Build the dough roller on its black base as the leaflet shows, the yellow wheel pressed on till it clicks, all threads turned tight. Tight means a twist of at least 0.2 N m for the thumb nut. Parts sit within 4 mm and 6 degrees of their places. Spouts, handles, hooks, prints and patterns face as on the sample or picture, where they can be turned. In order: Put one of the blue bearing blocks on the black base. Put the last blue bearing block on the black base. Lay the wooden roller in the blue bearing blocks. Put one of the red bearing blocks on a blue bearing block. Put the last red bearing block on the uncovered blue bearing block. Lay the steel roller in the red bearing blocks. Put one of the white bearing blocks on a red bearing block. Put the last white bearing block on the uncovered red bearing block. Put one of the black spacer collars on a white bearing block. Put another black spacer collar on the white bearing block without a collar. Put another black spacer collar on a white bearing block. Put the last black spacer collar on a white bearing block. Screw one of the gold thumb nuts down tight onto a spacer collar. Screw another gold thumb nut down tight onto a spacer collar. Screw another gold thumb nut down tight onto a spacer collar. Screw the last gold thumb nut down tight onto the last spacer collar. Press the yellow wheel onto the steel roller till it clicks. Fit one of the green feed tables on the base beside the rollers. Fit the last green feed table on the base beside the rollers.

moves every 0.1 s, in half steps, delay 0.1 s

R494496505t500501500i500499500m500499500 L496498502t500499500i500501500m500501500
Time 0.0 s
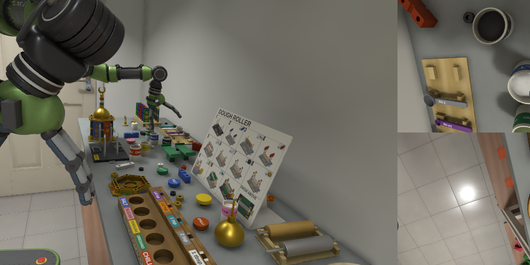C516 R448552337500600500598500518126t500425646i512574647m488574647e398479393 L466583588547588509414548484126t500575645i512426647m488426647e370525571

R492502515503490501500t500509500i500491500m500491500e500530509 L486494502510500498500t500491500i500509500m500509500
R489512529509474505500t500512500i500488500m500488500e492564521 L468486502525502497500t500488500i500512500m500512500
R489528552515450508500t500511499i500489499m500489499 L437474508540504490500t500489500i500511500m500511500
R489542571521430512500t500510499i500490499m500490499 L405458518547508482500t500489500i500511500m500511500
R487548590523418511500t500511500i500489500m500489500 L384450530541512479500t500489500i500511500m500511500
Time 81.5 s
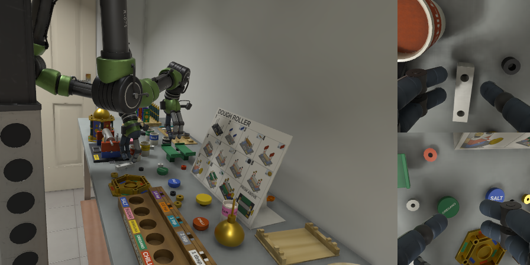C516 R483578510517594471548467419031t500475645i512524646m488524646e450530432 L442605511500600500572500431032t500525645i512476647m488476647e348526504

L500514500
L500522500
L499528498502500499500
L499526498t500499500i500502500m500502500
L499518498t500495499i500504499m500504499
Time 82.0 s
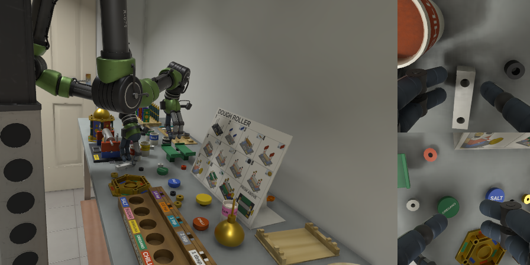C516 R483578510517594471548467419031t500475645i512524646m488524646e450530432 L442609512500600500572500431032t500525645i512476647m488476647e349526504

L500512500t500499500i500501500m500501500
Lt500496499i500503499m500503499
Lt500501500i500500501m500500501
hold
Lt500497501i500504500m500504500
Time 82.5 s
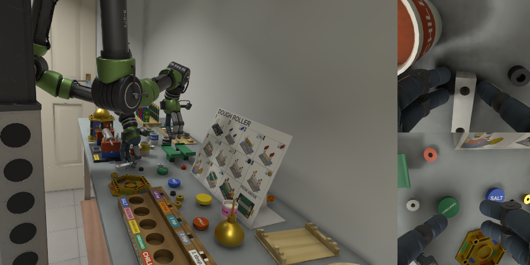C516 R483578510517594471548467419031t500475645i512524646m488524646e450530432 L442612512500600501572500431026t500522645i512479647m488479647e350526504

Lt500497501i500506500m500506500
Lt500496501i500506500
Lt500495500i500505500m500505500
Lt500495500i500506500m500505500
Lt500499500i500501500m500501500
Lt500496498i500503498m500503498
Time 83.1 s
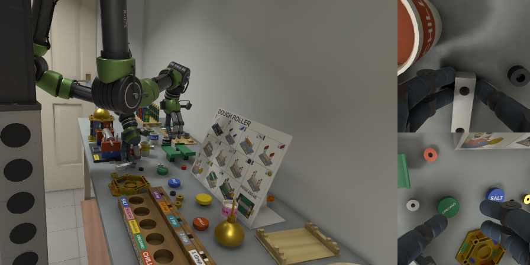C516 R483578510517594471548467419031t500475645i512524646m488524646e450530432 L442611512500600501572500431016t500518646i512485647m488484647e350526504

Lt500492496i500506497m500505497
Lt500490496i500507497m500507497
hold
hold
Lt500492498
hold
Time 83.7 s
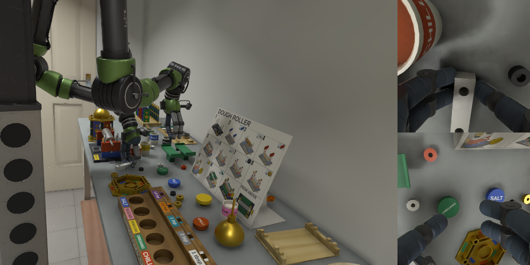C516 R483578510517594471548467419031t500475645i512524646m488524646e450530432 L442612512500600501572500431015t500517645i512485647m488485646e350526504

hold
hold
hold
L497500499
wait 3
L496476497
L495450498
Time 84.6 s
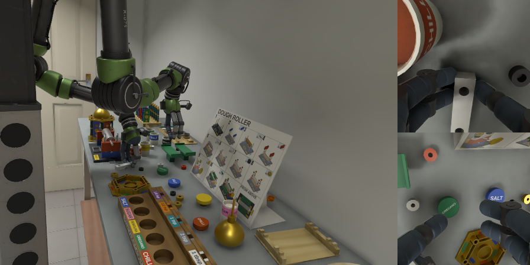C516 R483578510517594471548467419031t500475645i512524646m488524646e450530432 L442611512500600501572500431015t500517645i512485647m488485646e350526504

L478418499497502499500
L457396503497504499500
L435384513497506499500
L423380523500508500500
L413384532501508502500
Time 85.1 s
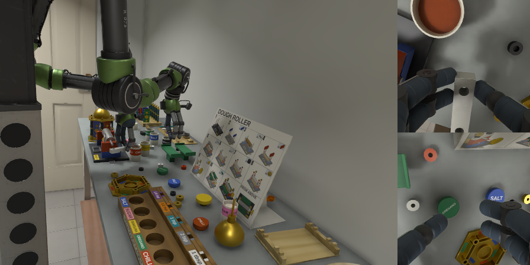C516 R483578510517594471548467419031t500475645i512524646m488524646e450530432 L434593513501600499570499429015t500517645i512485647m488485646e342523500

L411392537502508504500
L423412534
L442434527
L466462516503502501500
L481482507
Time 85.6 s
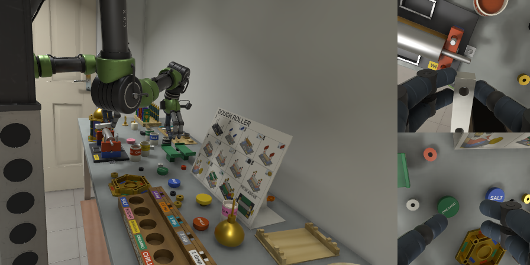C516 R483578509517594471548467419031t500475645i512524646m488524646e450530432 L419573520500600500567500426015t500517645i512485647m488485646e337517483

hold
hold
hold
hold
B500503498
B502511492
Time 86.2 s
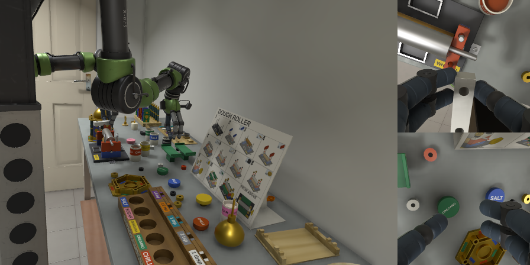C516 R483578510517594471548467419031t500475645i512524646m488524646e450530432 L417572521500600501567500426015t500517645i512485647m488485646e338517481

B504523484
B505535477
B507545471
B509552466
L496500506498500501500 B509556462
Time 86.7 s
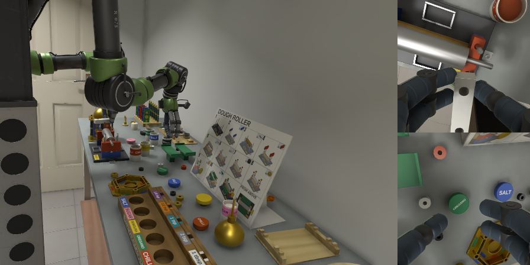C516 R479578515515594470543467416031t500475645i512524646m488524646e441530441 L415572531500600501562501421015t500517645i512485647m488485646e332517497

B509557461
B509555463
B509550466
B507543470
B506534476
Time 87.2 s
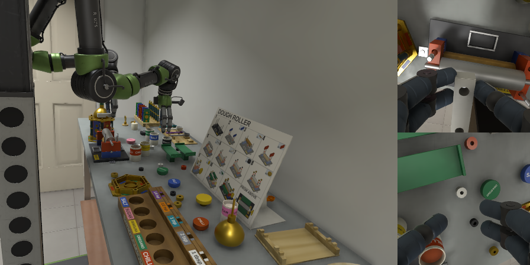C516 R472578531511594468530466411031t500475645i512524646m488524646e423530462 L410572556500600500550500413015t500517645i512485647m488485646e324517533

B504523484
R501498493500500500500 B502511493
hold
hold
hold
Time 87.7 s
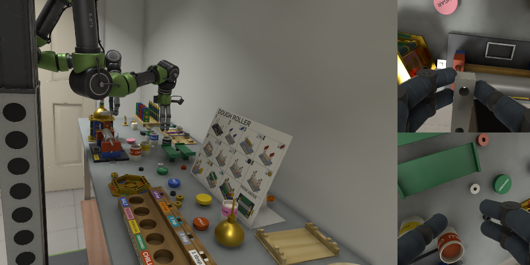C516 R470578537509594467526466409031t500475645i512524646m488524646e418530470 L410572565500600500545500411015t500517645i512485647m488485646e322517547

hold
R496500506
hold
hold
hold
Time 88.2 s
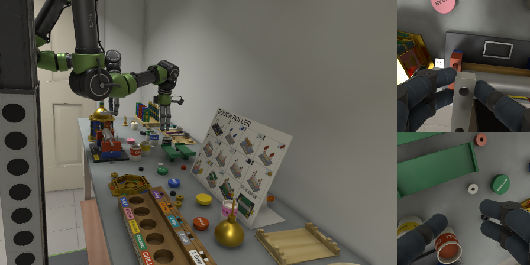C516 R470578536509594467526466409031t500475645i512524646m488524646e418530470 L410572564500600500545500411015t500517645i512485647m488485646e323517546

hold
L488518497
L476536500500502500500
L470550503
L475550503
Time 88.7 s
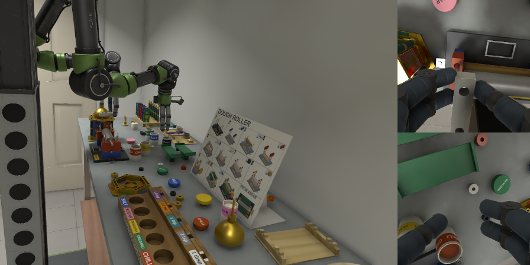C516 R470578536509594467526466409031t500475645i512524646m488524646e418530470 L408575564500600500545500411015t500517645i512485647m488485646e322516544

L486534502
L494518501500502500500
hold
hold
hold
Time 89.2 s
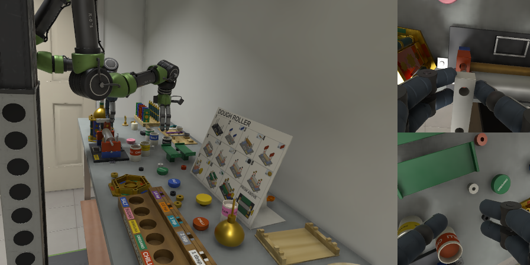C516 R470578536509594467526466409031t500475645i512524646m488524646e418530470 L405581565500600500544500410015t500517645i512485647m488485646e322515541

L500502500
L501506502499498498500
L501512502
L500520500
L499540498
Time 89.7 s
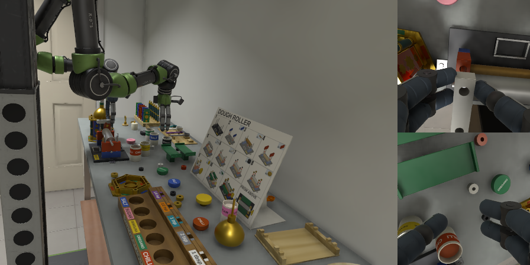C516 R470578536509594467526466409031t500475645i512524646m488524646e418530470 L406583565500600500545500410015t500517645i512485647m488485646e322515541

L499556498
L497550499
L497532499
L500514500
hold
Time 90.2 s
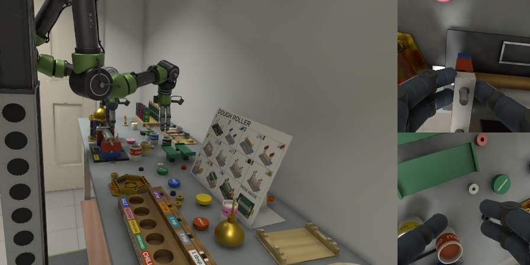C516 R470578536509594467526466409031t500475645i512524646m488524646e418530470 L406592565500600500545499411015t500517646i512485647m488485646e324516541

hold
L497500499
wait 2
R481510520504504500500 Lt500496498i500504499m500503499
R461522543510506502500 L499498498t500501500i500501500m500501500
R437540572517510503500 Lt500501500i500498500m500498500
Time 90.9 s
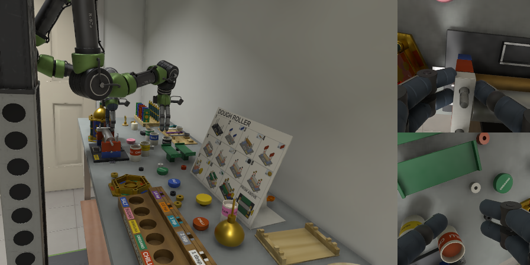C516 R469579538508595468525467409031t500475645i512524646m488524646e418530470 L406592565500600500545499411015t500517645i512485647m488485646e324516541

R419550591524514504500 L499492498t500502500i500497500m500497500
R408560601527516505500 L499468498t500503500i500496500m500496500
R403564603529518506500 L500440504501500502500t500500499i500500499m500500499
R406574600532518507500 L511418528507496506500t500503500i500497500m500498500
R413582587534518506500 L523412558517492512500t500502500m500498500
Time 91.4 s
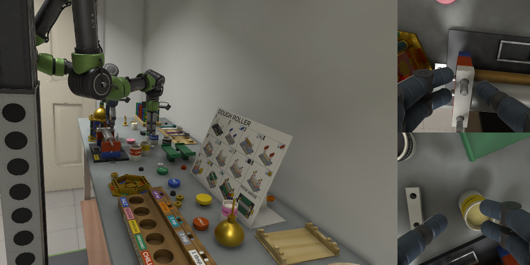C516 R452591558503599484515483403031t500475645i512524646m488524646e417530471 L406586566500600500545500411021t500520645i512482646m488482646e323516541

R435582564529516504500 L537418593525488515500
R458570538521514503500 L547430617531486519500
R480546518 L549440632531484519500m500499500
R492524506507504501500 L549448632531484519500
L540458614526486517500
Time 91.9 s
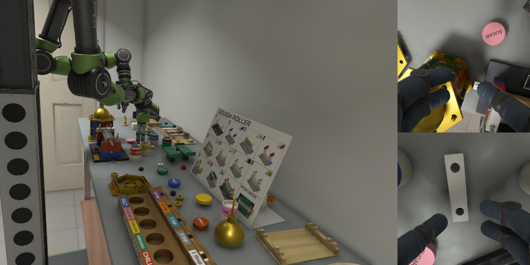C516 R441605569500600499506499400031t500475645i512524646m488524646e417530472 L414570588488598518551521417025t500522645i512479647m488479646e337523547

L529466586519488513500
L517478550512492507500
hold
L500496504
hold
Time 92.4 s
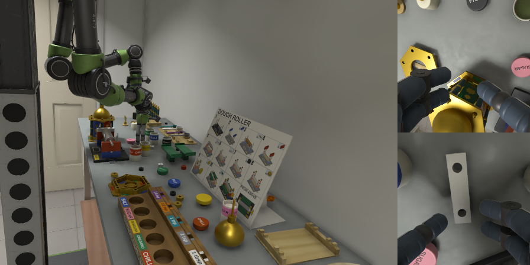C516 R441606570500600500506500400031t500475645i512524646m488524646e416530472 L419565602480594527555534424025t500522645i512479647m488479646e351528554

hold
hold
hold
hold
R498500501
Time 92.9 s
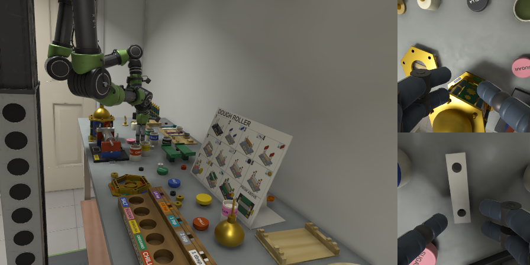C516 R441606570500600500506500400031t500475645i512524646m488524646e416530472 L419565603480594528555534424025t500522645i512479647m488479646e351528554

hold
hold
hold
R500508500
R500518500
R499524498
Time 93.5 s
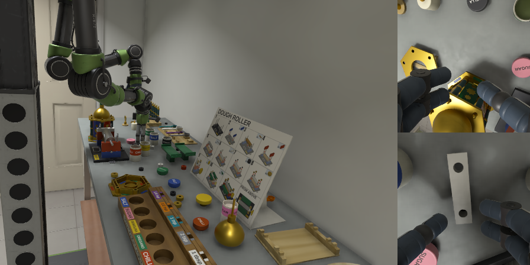C516 R441606570500600500506500400031t500475645i512524646m488524646e417530472 L419565603480594528555534424025t500522645i512479647m488479646e351528554

R499526498
R499522498t500503499i500498500m500498500
R499516498t500501500
Rt500503500
Rt500499500i500501500m500501500
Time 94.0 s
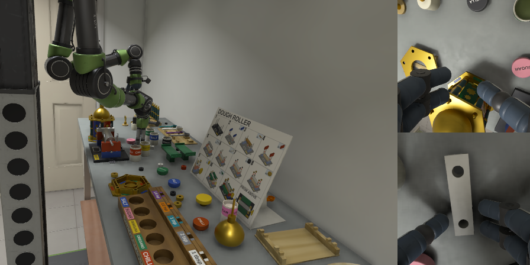C516 R441611570500600500506500400028t500477645i512522646m488522646e417530474 L419565603480594528555534424025t500522645i512479647m488479646e351528554

Rt500503500i500498500m500498500
Rt500503500i500497500m500497500
Rt500504500i500496500m500496500
Rt500504500i500496500m500496500
R497500499t500504500i500496500m500496500
Rt500504500i500496500m500496500
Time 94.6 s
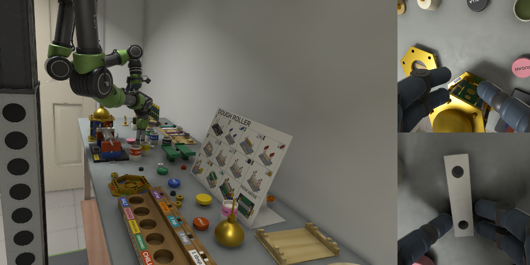C516 R441611570500600500506500400020t500481645i512519646m488519646e417530474 L419565603480594528555534424025t500522645i512479647m488479646e351528554

Rt500499500i500496500m500496500
Rt500501500i500499500m500499500
Rt500505498i500498499m500498499
Rt500510496i500496498m500496498
Rt500509497
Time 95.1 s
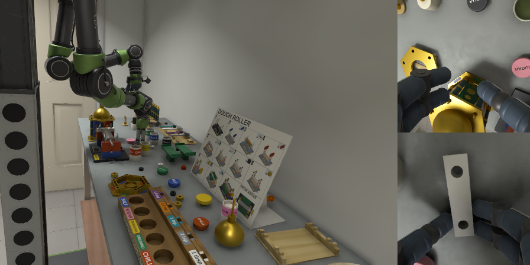C516 R441611570500600500506500400017t500483645i512516646m488516646e417530474 L419565603480594528555534424025t500522645i512479647m488479646e351528554

Ri500494498m500494498
hold
hold
R498476496
R497454493501498497500
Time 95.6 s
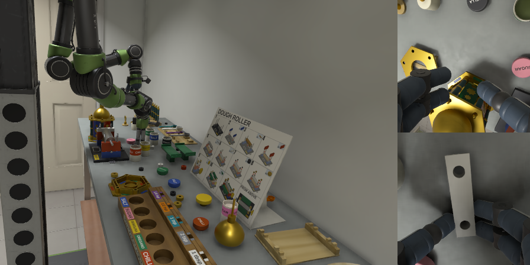C516 R441612570500600500506500400015t500485645i512516646m488517646e417530474 L419565603480594528555534424025t500522645i512479647m488479646e351528554

R483430473501492497500
R466420447501484497500
R450416422501480497500
R440416406502476499500
R435420396500476500500
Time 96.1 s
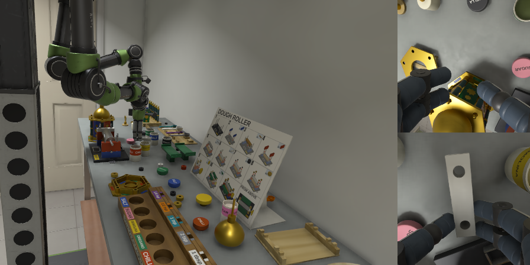C516 R436598563501600501513501401015t500485645i512516646m488517646e414530463 L419565603480594527555534424025t500522645i512479647m488479646e351528554

R434424392500474500500
R433428390498474501500
R434434388498474501500
R436450382498474501500
R439470385497476504500
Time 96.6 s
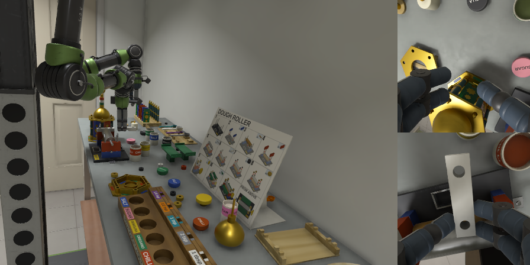C516 R422582541502600501531501405015t500485645i512516646m488517646e409526439 L419565602480594528555534424025t500522645i512479647m488479646e351528554

R452496408497480504500
R468514438498484501500
R484518466
hold
hold
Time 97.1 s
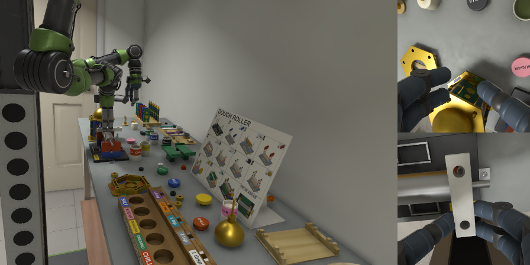C516 R413581524501600501544500410015t500485645i512516646m488517646e408520422 L419565602480594528555534424025t500522645i512479647m488479646e351528554

R498502501498500501500
hold
hold
hold
R499498503499502498500
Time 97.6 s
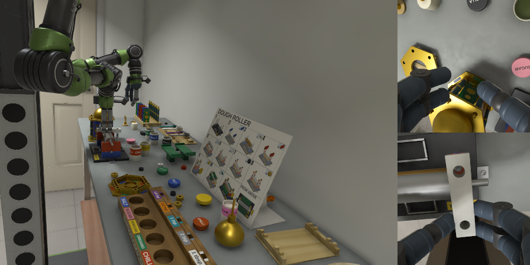C516 R413582523500600500544500410015t500485645i512516646m488517646e408520422 L419565602480594528555534424025t500522645i512479647m488479646e351528554

R498498505496502495500
R498502505
R498506501
R499512498
R497520499
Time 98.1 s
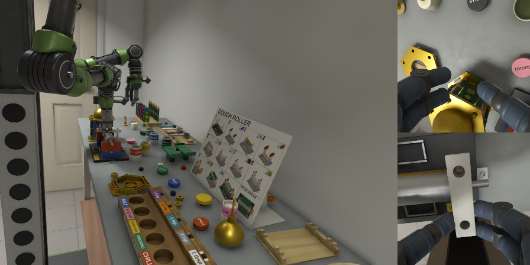C516 R413582524502600498543497410015t500485645i512516646m488517646e410520424 L419565602480594528555534424025t500522645i512479647m488479646e351528554

R498540501
R498556501
R500550500
R500532500
R500514500
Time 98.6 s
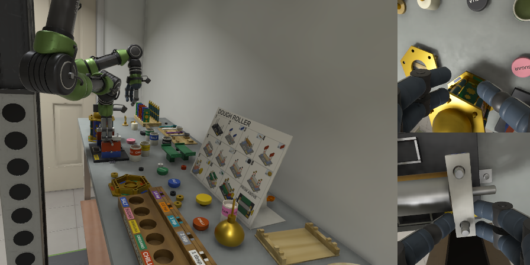C516 R413591524502600498543497410015t500485645i512516646m488517646e410521425 L419565602480594528555534424025t500522645i512479647m488479646e351528554

hold
Rt500506498i500493498m500493498
hold
hold
Rt500503499i500497499m500497499 L524508491498512501500
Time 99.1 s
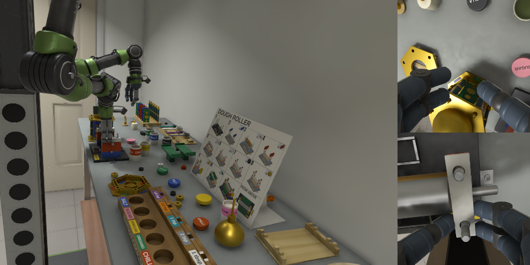C516 R413592524502600498544497410015t500484645i512516646m488516646e410521425 L419565602480594528555534424025t500522645i512479647m488479646e351528554

Rt500501500i500501500m500501500 L550518479496522502500
Rt500499500i500502500m500502500 L585530464495536503500
R500494500t500497500i500503500m500503500 L608540453495546503500
R500474500 L625546446492552502500
R502452499500502500500t500500499i500499500m500499500 L629548441490554502500
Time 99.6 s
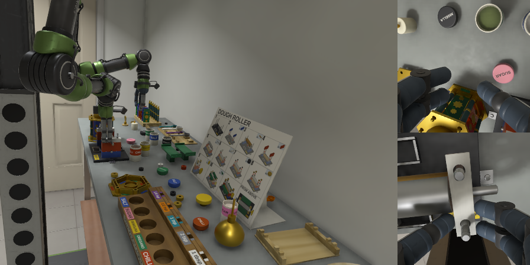C516 R413591524502600498543497410020t500482645i512519646m488519646e410521425 L434570596484594529536533413026t500522645i512479647m488479646e357530560

R518434491504516503500t500497500i500501500m500501500 L632550442487554502500
R538430482509532505500 L631550445483552501500
R569458468509550505500t500497501i500502500m500502500 L631554449477552498500
R595494457505562502500t500498501 L629556450472550498500
R608534453502566499500 L628560453471552496500
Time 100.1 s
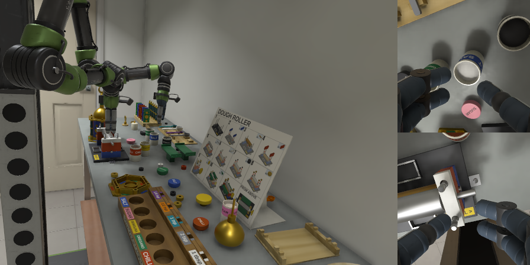C516 R421580521500600502525502403024t500479645i512520646m488521646e404518420 L462582584493597523499523403026t500522645i512479647m488479646e380529568

R608558453496564497500 L621566456471554494500
R603570456496560497500 L598580465471560496500
R599576458494558496500 L570594476477564498500
R594580460496556497500 L537590485482558500500
R588584461497554499500 L511576490488544499500
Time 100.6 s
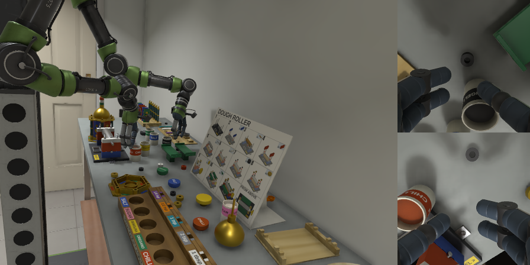C516 R443593511500600500480500402026t500478646i512521646m488521646e385518428 L485599576500600505459504409026t500522645i512479647m488479646e408520573

R567576468498546501500 L496548495493528499500
R543564478500532500500 L493524499
R522542490500518500500
R509522496
hold
